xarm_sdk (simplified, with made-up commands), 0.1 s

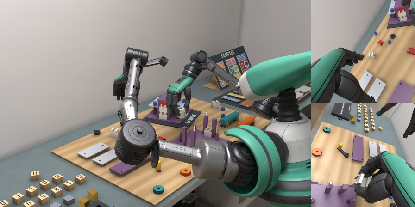R 537 58 985, -17 2 -99, 10 100 0, 18, tips 16 30 124, 21 62 125, 4 63 125, -12 59 122, -28 59 109. L 578 260 1050, -1 0 -100, -97 26 1, 96, tips 15 12 123, 21 -106 124, 4 -106 125, -13 -107 122, -28 -104 102. Base. Camera -527 974 1566, 75 -56 -37, -59 -81 2
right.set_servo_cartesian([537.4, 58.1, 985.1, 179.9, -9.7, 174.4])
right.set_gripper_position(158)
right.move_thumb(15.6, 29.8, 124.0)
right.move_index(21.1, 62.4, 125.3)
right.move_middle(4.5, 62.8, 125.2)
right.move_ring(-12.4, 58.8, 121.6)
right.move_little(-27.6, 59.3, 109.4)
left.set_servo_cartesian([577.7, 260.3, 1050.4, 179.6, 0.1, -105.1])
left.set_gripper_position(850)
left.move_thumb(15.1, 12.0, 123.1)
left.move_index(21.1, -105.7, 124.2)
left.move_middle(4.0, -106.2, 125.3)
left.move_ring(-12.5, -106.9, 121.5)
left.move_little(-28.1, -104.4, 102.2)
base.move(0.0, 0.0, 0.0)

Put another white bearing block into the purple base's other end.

right.set_servo_cartesian([516.7, 52.5, 997.5, 179.9, -10.1, 184.2])
right.set_gripper_position(27)
right.move_thumb(17.4, 49.1, 117.7)
right.move_index(20.3, 50.7, 121.3)
right.move_middle(3.9, 56.8, 122.2)
right.move_ring(-12.1, 57.8, 121.2)
right.move_little(-27.6, 59.3, 109.5)
left.set_servo_cartesian([577.6, 260.2, 1050.2, 179.6, 0.1, -105.1])
base.move(0.0, -0.2, 0.0)
